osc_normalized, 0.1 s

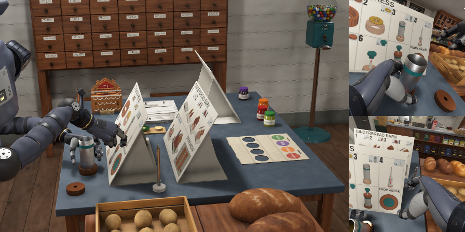R 499 -6 1004, -4 48 -87, 100 8 0, 69, tips 15 5 124, 24 88 126, 6 89 126, -10 40 66, -21 39 59. L 370 108 878, 41 -71 -57, -90 -43 -11, 80, tips 15 1 124, 21 -94 125, 4 -94 125, -13 -94 122, -27 -96 107. Camera 958 -1598 1731, -13 92 -36, 99 14 -1

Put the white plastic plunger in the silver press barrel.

[0.157, -0.069, 0.008, 0.112, 0.013, -0.016, -0.43, 0.000, 0.000, 0.000, 0.000, 0.000, 0.000, 0.000, 0.000, 0.000, 0.000, 0.000, 0.000, 0.000, 0.000, 0.000, 0.000, 0.000, 0.000, 0.000, 0.000, 0.000, -0.67, 0.000, 0.000, 0.000, 0.000, 0.000, 0.000, 0.000, 0.000, 0.000, 0.000, 0.000, 0.000, 0.000, 0.000, 0.000]
